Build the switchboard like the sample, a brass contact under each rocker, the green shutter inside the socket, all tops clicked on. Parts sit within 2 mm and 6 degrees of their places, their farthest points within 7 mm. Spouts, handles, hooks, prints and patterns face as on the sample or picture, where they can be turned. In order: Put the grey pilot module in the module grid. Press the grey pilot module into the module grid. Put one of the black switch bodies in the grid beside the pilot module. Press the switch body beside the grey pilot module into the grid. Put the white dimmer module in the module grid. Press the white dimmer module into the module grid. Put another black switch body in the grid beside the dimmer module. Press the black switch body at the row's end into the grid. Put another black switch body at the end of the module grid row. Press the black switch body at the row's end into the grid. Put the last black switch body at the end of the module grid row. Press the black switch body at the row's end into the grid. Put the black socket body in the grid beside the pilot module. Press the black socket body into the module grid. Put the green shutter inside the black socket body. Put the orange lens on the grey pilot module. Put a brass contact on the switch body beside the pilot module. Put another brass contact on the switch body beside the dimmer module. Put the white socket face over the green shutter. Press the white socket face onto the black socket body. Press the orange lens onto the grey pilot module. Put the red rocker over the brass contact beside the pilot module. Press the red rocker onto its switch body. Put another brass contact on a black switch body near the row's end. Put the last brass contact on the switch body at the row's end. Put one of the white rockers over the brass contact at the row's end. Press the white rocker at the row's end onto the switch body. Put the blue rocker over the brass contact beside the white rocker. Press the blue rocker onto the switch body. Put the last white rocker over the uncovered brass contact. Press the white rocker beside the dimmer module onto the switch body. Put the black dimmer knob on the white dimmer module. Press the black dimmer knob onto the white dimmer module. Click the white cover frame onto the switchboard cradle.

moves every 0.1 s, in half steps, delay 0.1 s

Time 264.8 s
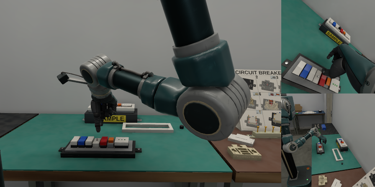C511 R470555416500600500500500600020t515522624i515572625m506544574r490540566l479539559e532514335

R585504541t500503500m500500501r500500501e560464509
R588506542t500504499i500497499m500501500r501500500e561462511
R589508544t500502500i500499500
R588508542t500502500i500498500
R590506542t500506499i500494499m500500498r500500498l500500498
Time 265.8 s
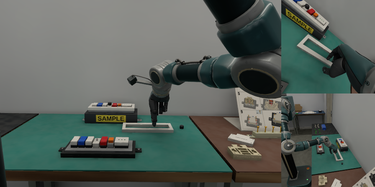C511 R519559440500600499499501600015t515525624i515568625m506544574r490540566l479539560e555496341

R588508542
R585506541
R580506537
R567506530
R550508523
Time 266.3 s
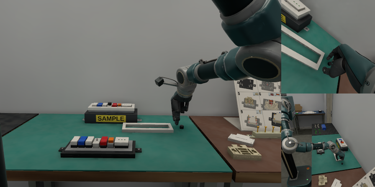C511 R542561450499600499499501600016t515525624i515568625m506544574r490540566l479539560e558490348

R532510515
R517510507
R507506502
hold
hold
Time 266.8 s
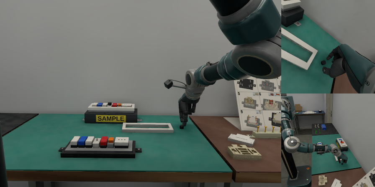C511 R547563453500600500499500600016t515525624i515568625m506544574r490540566l479539560e558490350

hold
hold
hold
R495498497
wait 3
R497508503
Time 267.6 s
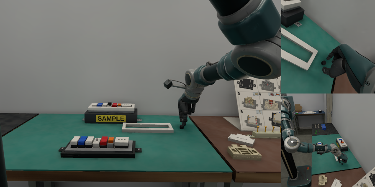C511 R547563453500600500499500600016t515525624i515568625m506544574r490540566l479539560e558490350

R494518506501502497500
R493520504
R498518501
R499514498
R499512496
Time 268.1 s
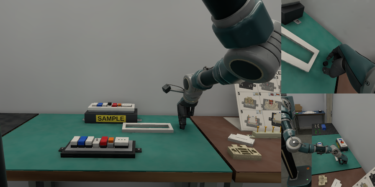C511 R546568454501600500500500600016t515525624i515568625m506544574r490540566l479539560e555493352

R497506497
hold
hold
R499500496i500501500
R497496497t500503500i500498500
Rt500505500i500496500
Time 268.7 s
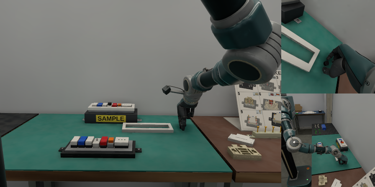C511 R546569454501600500500500600015t515526624i515568625m506544574r490540566l479539560e554493352

hold
Rt500504500i500496500
Rt500504500i500496500
R499498496t500504500i500496500
Rt500504500i500495500
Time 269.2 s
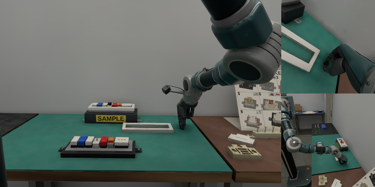C511 R546568454501600500500500600006t515532624i515562625m506544574r490540566l479539560e555493352

Rt500501499i500498499
R497498499t501505498i501494498m500500498r500500499l500500499
Rt501510497i501491497m500500497r500500497l501500497
Rm500500497
Ri501491497m500500497r500500497l501501497
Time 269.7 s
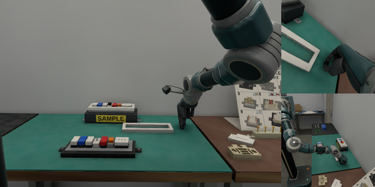C511 R546568454501600500500500600004t515533624i516560625m506544572r490540563l479539557e555493352

Rt501510497m500500497r500500497
Ri502490497m500500497l500500498
Rm500500497r500500497l500500498
R497496497m500500497l500500498
R492488494m500500497r500501497l500501498e508490499
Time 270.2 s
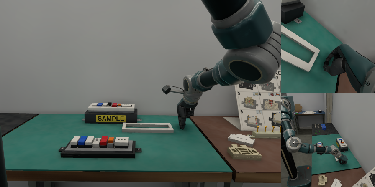C511 R546568454501600500500500600003t515534624i516560625m507544567r490540559l479540554e555493352

R486478490m500500497l500501498
R472470480
R455470467m500501498r500501498l500501498
R435474456
R419480447
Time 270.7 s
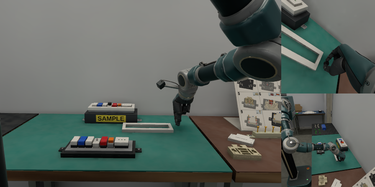C511 R537562448501600500500500600004t515534624i516560625m507545563r490542556l478542551e558492346

R411484441r500502499
R408488440
R408490440498498501500
R409488442
R409488442
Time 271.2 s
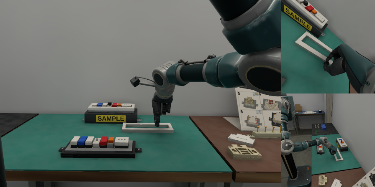C511 R513558432501600500500500600004t515534624i516560625m507545563r490543555l478542550e555497337

R408490440
R410488439
R411488441
R409490442
R408492440
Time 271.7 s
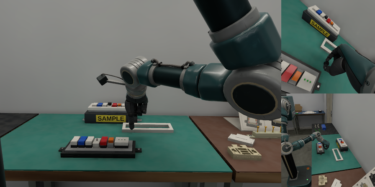C511 R489555417501600500500500600004t515534624i516560625m507545563r490543555l478542550e545507331

R413494443e456530483
R419498447e457526485
R432502455e461522486
R446504465
R462508475
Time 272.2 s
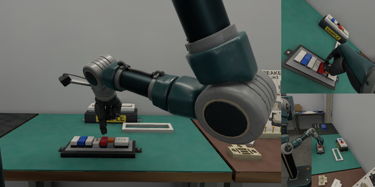C511 R469555404501600500500500600004t515534624i516560625m507545563r490543555l478542550e533514327

R478510484
R489506491
hold
hold
Rt502510497
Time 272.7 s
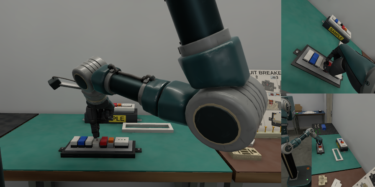C511 R466557402501600500500500600004t515534624i516560625m507545563r490543555l478542550e531515325

hold
hold
R500500500
hold
hold
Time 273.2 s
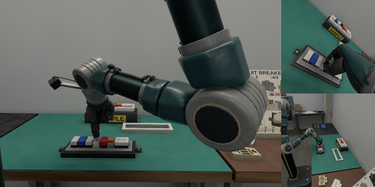C511 R466557402501600500500500600004t516534624i516560625m507545563r490543555l478542550e531515326

hold
R498506501
R500512500
R499512498
R499512498
R497510499
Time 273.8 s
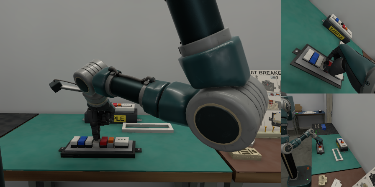C511 R467559403501600500500500600004t516534624i516560625m507545563r490543555l478542550e531515325

R497508499
R497506499
R499506498
hold
R499504498
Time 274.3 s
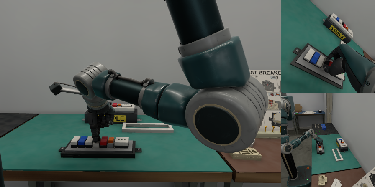C511 R466560403501600500500500600004t516534624i516560625m507545563r490543555l478542550e531515325

R499504498500500500500
hold
Rt501507498i501493498
R499502498t500502499i500497499
R499500498t500499500i500501500
R497498499t500499500i500501500
R497496499t500499500i500502500
R497490499t500498500i500502500
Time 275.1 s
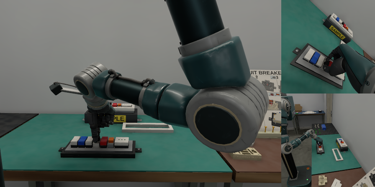C511 R466560403500600500500500600006t516532624i516562625m507545563r490543555l478542550e531515325

R499482498t500495500i500505500m500500502r500499501l500499501
R499476498t499495500i499505500m500501504r500497503l501497503
R498474501i499504500m500498507r500499505l500499504
R498484513t499498500m500498507r500499504l501499503
R498494526r500499506l501500505
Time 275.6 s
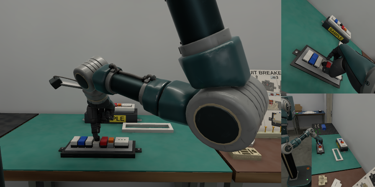C511 R467555403500600500500500600014t516526624i515568625m507544569r490541559l478540554e531515326

R499502528m500499503
R497506522501500502500m500500502r500500504l500500504
R497510511m500500502
R498516501
R499520496
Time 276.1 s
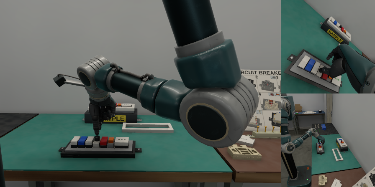C511 R466557409500600500500500600014t515526624i515568625m507543574r490540565l479539559e530515329

R499524496
R499530496t500499501e504500499
R501534497
R503534497
Rt502498502
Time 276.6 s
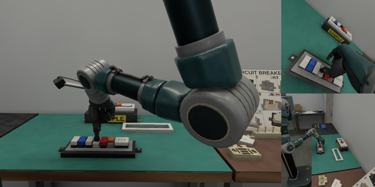C511 R466557409498600500499500600014t514527623i515568625m507543574r490541566l478539559e530515330

Rt502497502
hold
R503532497t502496502
R503520497
R501506497t503496502
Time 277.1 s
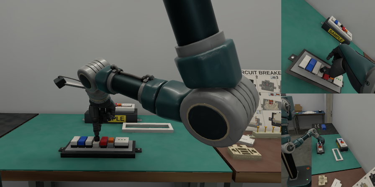C511 R466557409499600499499501600013t515527624i515568625m507543574r490541566l478539559e530515330

R501492497t502495502
R502482499t502492501i500503500
R509478509t500490500i500509500
R520484521t499488499i500514500
R535494535t498486499i499516500
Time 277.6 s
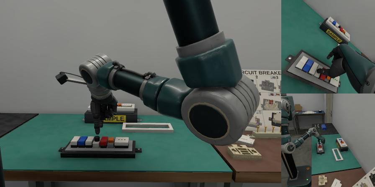C511 R469554411500600500500500600030t516515625i515577625m507543574r490541566l478539560e532515331

R547502547t499485499i500517500
R557508557t499484499i500517500
R562512566t500487500i500512500
R565514567i500506500e532474533
R566514566
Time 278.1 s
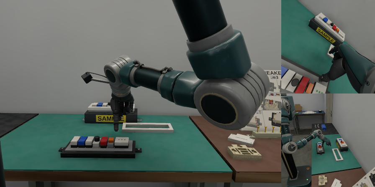C511 R485556427500600500500500600064t515493624i515601625m507543574r490541566l478539560e539509339

R567514568
R566514566
R563512563
R560512560
R548512549
